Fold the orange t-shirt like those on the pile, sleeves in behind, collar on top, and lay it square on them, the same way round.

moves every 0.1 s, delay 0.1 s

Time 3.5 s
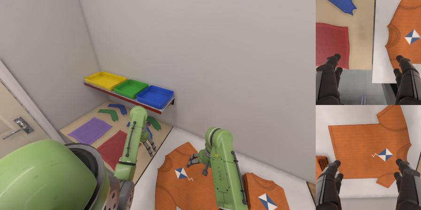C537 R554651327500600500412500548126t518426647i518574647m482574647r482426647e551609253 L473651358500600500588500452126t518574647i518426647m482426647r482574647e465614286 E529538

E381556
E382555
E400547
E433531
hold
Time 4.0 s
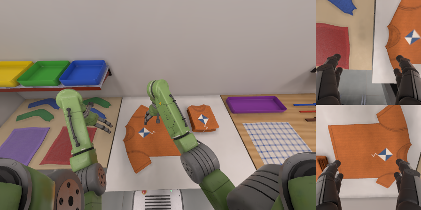C552 R496647344500600500400500493126t518426647i518574647m482574647r482426647e533606281 L411647327500600500600500506126t518574647i518426647m482426647r482574647e443610262 E497553

hold
hold
hold
hold
hold
R504502502500496500500t500502500i500499500m500499500r500501500 L504502502500504500500t500498500i500502500m500502500r500498500
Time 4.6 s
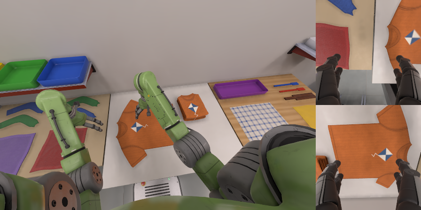C555 R487647344500600500401500485126t518426647i518574647m482574647r482426647e530605284 L404647320500600500599500515126t518574647i518426647m482426647r482574647e442610257 E492555

R507505504500493500500t500507500i500493500m500493500r500507500 L507505506500507500500t500493500i500507500m500507500r500493500
R510507506500491500500t500512500i500488500m500488500r500512500e502508503 L508506509500509500500t500488500i500512500m500512500r500488500e500502503
R511508507500489500500t500511500i500489500m500489500r500511500 L509507510500511500500t500489500i500511500m500511500r500489500
R511508507500488500500t500508499i500490499m500490499r500510499 L510508510500512500500t500492500i500511500m500511500r500489500
R512508507500488500500t500505500i500489500m500489500r500511500 L511508511501513500500t500494500i500511500m500511500r500489500
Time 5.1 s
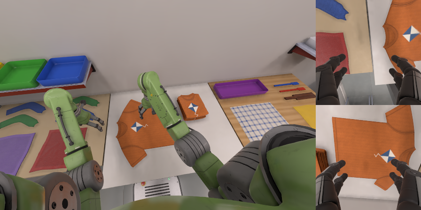C555 R491650347500600500404500470106t518439647i518561647m482561647r482439647e531607284 L407650324500600499600500499106t518561647i518439647m482439647r482561647e442610259 E492555

R513509508500487500500t500505500i500489500m500489500r500511500 L511509512501513500500t500495500i500511500m500511500r500489500
R513510509500486500500t500506500i500488500m500488500r500512500 L512510513500514500500t500495500i500511500m500511500r500489500
R514511510501485500500t500507500i500489500m500489500r500511500 L512510513500515500500t500493500i500511500m500511500r500489500
R515512510501484500500t500508500i500489500m500489500r500511500 L513511514500516500500t500492500i500511500m500511500r500489500
R515511510500484500500t500509500i500488500m500488500r500512500 L513511515501516500500t500491500i500511500m500511500r500489500
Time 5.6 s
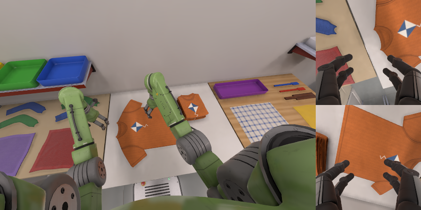C555 R498655353500600500415500447079t518449647i518544647m482544647r482456647e533608286 L413655331500600499596500474079t518551647i518456647m482456647r482544647e442614263 E492555

R515511510500484500500t500509500i500489500m500489500r500511500 L514511515501517500500t500491500i500511500m500511500r500489500
R516512511500483500500t500509500i500495500m500495500r500505500 L514511515501517500500t500491500i500505500m500505500r500495500
R516512511501482500500t500510500i500496500m500496500r500504500 L514512515500517500500t500491500i500505500m500505500r500495500
R516512511501482500500t500501500 L514513516500518500500i500501500m500501500r500499500
R517513511500483500500t500507499i500486497m500486497r500514497 L514512516501518500500t500493498i500513497m500513497r500487497
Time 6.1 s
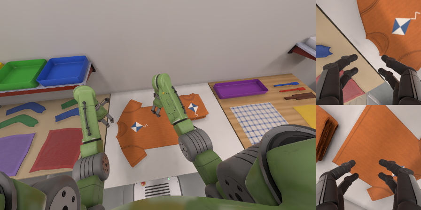C555 R506662359500600500436500423053t518464647i518532647m482532647r482468647e535610288 L420662339500600499584500445054t518537647i518467647m482467647r482533647e442619268 E492555

R516512511500483500500t500503500i500499500m500499500r500501500 L514512516501518500500t500498500i500502500m500502500r500499500
R516512511501483500500t500505500 L514512516501517500500t500496499i500505499m500505499r500495499
R516512511501483500500 L514512515500517500500t500498501i500495501m500495501r500504501
R516512511500483500500t500502500 L514511515500517500500
R515511511500483500500 L513511515501516500500
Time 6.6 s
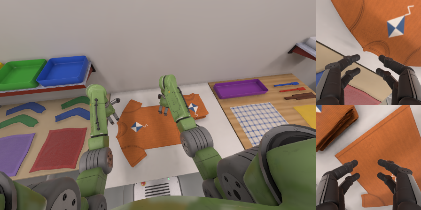C555 R514669365500600500463500407046t518468647i518530647m482530647r482470647e537611291 L427669348500600499562500421044t518531646i518472646m482472646r482528646e443622274 E492555

R514511510501484500500 L512511514501516499500r500502500
R514510509501485500500 L512510513501516500500
R513510508500486500500 L512510512501515500500
R512509508500486500500 L511509512500513500500
R512509508501487500500e503496508 L510509511500513500500
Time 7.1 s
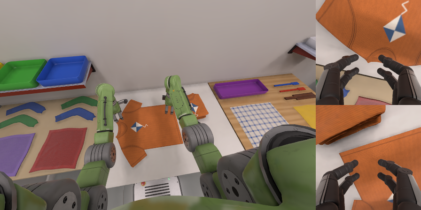C555 R521675371500600499491499400046t518469647i518531647m482531647r482469647e539611295 L433675356500600500537500407046t518531647i518469647m482469647r482531646e445624280 E492555

R511508508501488500500e503497507 L509508510500512500500e501500506
R510507506500489500500 L509507509501511500500
R509506505500490500500 L508506509501510500500
R508505505501492500500 L507506507500508500500
R505503503501495500500 L504503504500505500500
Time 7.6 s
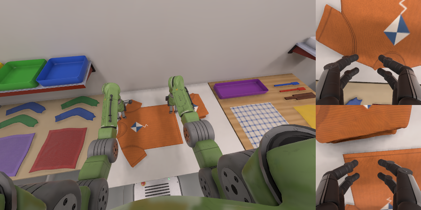C555 R526679375500600500512499401046t518469647i518531647m482531647r482469647e540610299 L438679362500600500517500401046t518531647i518469647m482469647r482531646e446624285 E492555

hold
hold
hold
hold
hold
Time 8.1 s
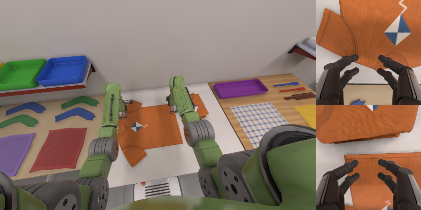C555 R527680375500600500515500401046t518469647i518531647m482531647r482469647e541610299 L438679363500600500514500401046t518531647i518469647m482469647r482531646e446624286 E492555

R500499499 L500499499
hold
R499499498 L500499498
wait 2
R501503499 L500503500
R501508500 L500507500
R500511500 L500511500
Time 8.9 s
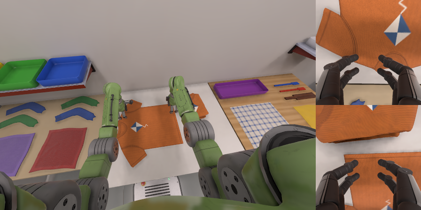C555 R527680375500600500514500401046t518469647i518531647m482531647r482469647e540611299 L438680363500600500514500401046t518531647i518469647m482469647r482531646e446624286 E492555

R500512500 L499512500
R500512500 L499513500
R500512500 L500512500501500499500
R500511500 L500511500
R500509500 L500509500
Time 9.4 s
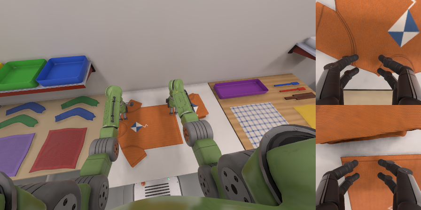C555 R527687376500600500514500401046t518469647i518531647m482531647r482469647e540613300 L438687363500600500514500401046t518531647i518469647m482469647r482531646e446626286 E492555

R500505500 L500505500
L500501499
hold
R500499498
L500499499
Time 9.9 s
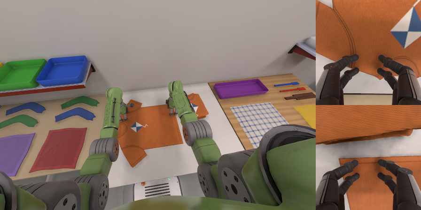C555 R527689376500600500514500401046t518469647i518531647m482531647r482469647e540614301 L438689363501600500514500401046t518531647i518469647m482469647r482531646e446626286 E492555

R500500499 L500500499
R500502499 L500502499
R500502499 L500503499
R500502499 L500503499
R500503499
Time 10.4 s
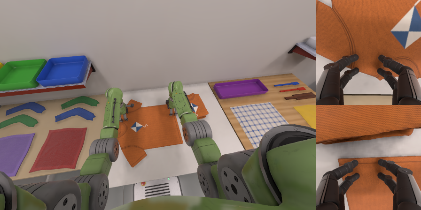C555 R527690376500600500514500401046t518469647i518531647m482531647r482469647e540614301 L438690363501600500514500401046t518531647i518469647m482469647r482531646e446626286 E492555

R500503499 L500500499
R500503499 L500500499
R500502499 L500501499
R500503499 L500501499
hold
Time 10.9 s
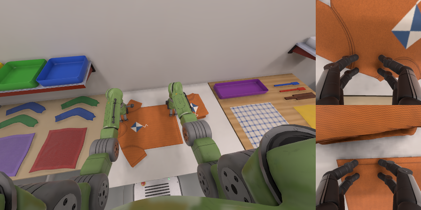C555 R527692376500600500514500401046t518469647i518531647m482531647r482469647e540615301 L438691363501600500514500401046t518531647i518469647m482469647r482531646e446627286 E492555

R501504498 L501501500
Rr500499500
hold
L500500499
hold
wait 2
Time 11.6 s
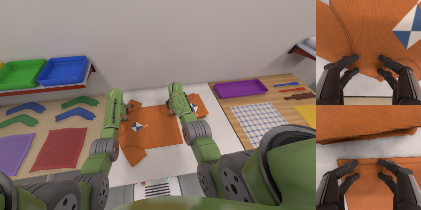C555 R527692377500600500514500401046t518469646i518531647m482531647r482469646e540615302 L438692364501600500514500401046t518531647i518469647m482469647r482531646e446627287 E492555

L500501499
hold
R500504499 L500502499
Rr500499500
Rr500498500
Rt500502500i500498500m500498500r500501500 Lt500498499i500502500m500502500r500498500
Rt500506499i500490498m500490498r500509498 L500503499t500494499i500507499m500507499r500493499
Rt500513497i500481495m500481495r500519495 Lt500489498i500514497m500514497r500486497
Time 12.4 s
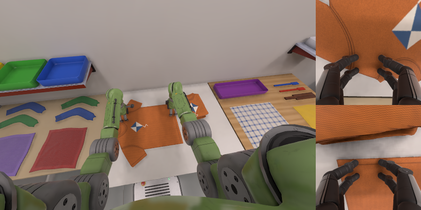C554 R527692377500600500514500401044t518470646i518531646m482531646r482470646e540615302 L438692364501600501514500401044t518530646i518470647m482470647r482530646e446627287 E492555

R501504498t500516495i500476493m500476493r500523493 Lt500487497i500519495m500519495r500482496
Rt500511497i500485496m500485496r500515496 Li500513497m500513497r500487497
R500502498t500504500i500496500m500496500r500504500 Lt500495500i500505500m500505500r500495500
Rt500500502i500503503m500503503r500498503 L500501499t500499502i500499502m500499502r500501502
R500502498t500498502i500504503m500504503r500496503 Li500498502m500497502
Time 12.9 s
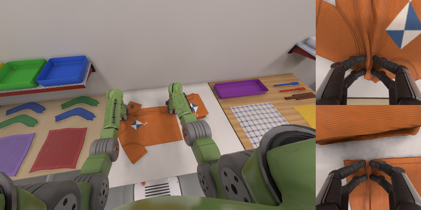C555 R527693376500600500514500401008t518486643i518510642m482510642r482490642e540615301 L438693363501600500514500401013t518516644i518487643m482487643r482514643e446627286 E492555

Rt500498503i500504503m500504503r500496503 L500502499
Ri500504502m500504502r500496502 Li500498501m500498501r500502501
R500504498t500498502i500504502m500504502 L500503499
R500505498t500495502i500505502m500506502r500495502 Lt500503501i500496501m500497501r500504501
R500505498499500501500t500492502i500509502m500509502r500491502 Lt500506502i500493502m500493502r500507502
Rt500489502i500511502m500511502r500489502 Lt500509502i500491502m500491502r500509502
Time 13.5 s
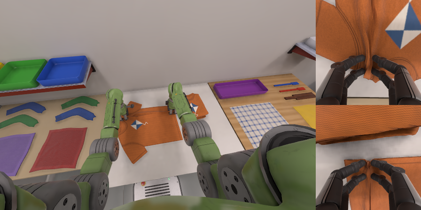C554 R527693377500600501514501401012t519486645i518513644m482513644r482486644e540615302 L438692364501600500514500401016t518516645i518484645m482484645r482515645e446627287 E492555

Ri500511502m500511502r500489502 Lt500509501i500492501m500491501r500509501
R501505497t500491502i500510502m500510502r500491502 Lt500508501i500493501m500492501r500508502
Rt500493501i500509502m500508502r500492501 Lt500506501i500494501m500494501r500507502
R501505498t500494501i500508502m500508502r500493501 Lt500505501i500495501m500495501
Rt500498500i500504501m500504501r500497501 L500503498t500500501i500500501m500500501r500502501
